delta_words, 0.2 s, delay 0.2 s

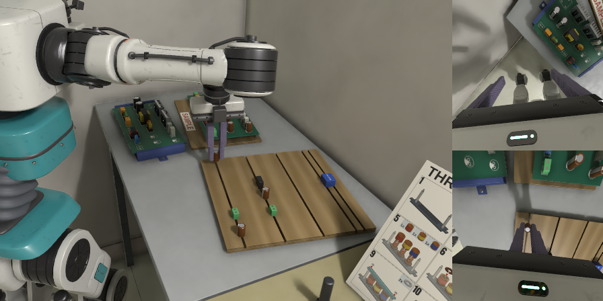R -9 593 904, 0 100 0, 98 0 20, 16. L -433 467 1078, 0 100 0, 97 0 -23, 128. Base. Camera 643, 2 54 84, 100 -3 0

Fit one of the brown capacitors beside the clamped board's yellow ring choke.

R left 63 up 36 away 44 ccw 4 close 16 L right 0
